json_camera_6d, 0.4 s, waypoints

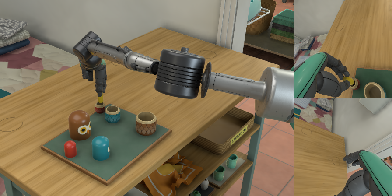R 304 -340 1354, -2 86 51, -44 -47 77, 96, tips 15 -12 123, 21 106 124, 4 106 125, -13 107 122, -28 104 102. L -144 -23 1322, -1 86 52, 2 52 -86, 6, tips 15 -36 124, 24 -57 125, 6 -59 125, -10 -42 56, -22 -42 51. Camera 753, 3 -86 -52
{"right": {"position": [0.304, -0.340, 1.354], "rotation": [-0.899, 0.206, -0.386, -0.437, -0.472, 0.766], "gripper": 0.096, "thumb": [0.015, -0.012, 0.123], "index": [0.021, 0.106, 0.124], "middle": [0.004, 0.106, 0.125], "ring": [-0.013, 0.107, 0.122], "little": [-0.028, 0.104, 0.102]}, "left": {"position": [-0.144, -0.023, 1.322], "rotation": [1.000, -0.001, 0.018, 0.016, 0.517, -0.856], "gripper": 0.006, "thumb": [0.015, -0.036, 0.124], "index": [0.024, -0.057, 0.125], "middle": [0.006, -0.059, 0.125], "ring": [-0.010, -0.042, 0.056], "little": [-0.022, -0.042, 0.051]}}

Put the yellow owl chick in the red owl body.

{"right": {"position": [0.304, -0.340, 1.353], "rotation": [-0.899, 0.205, -0.386, -0.437, -0.472, 0.766], "gripper": 0.096, "thumb": [0.015, -0.012, 0.123], "index": [0.021, 0.106, 0.124], "middle": [0.004, 0.106, 0.125], "ring": [-0.013, 0.107, 0.122], "little": [-0.028, 0.104, 0.102]}, "left": {"position": [-0.146, -0.020, 1.322], "rotation": [1.000, 0.003, 0.023, 0.018, 0.521, -0.853], "gripper": 0.000, "thumb": [0.016, -0.050, 0.119], "index": [0.023, -0.050, 0.123], "middle": [0.006, -0.051, 0.122], "ring": [-0.011, -0.042, 0.057], "little": [-0.021, -0.042, 0.051]}}
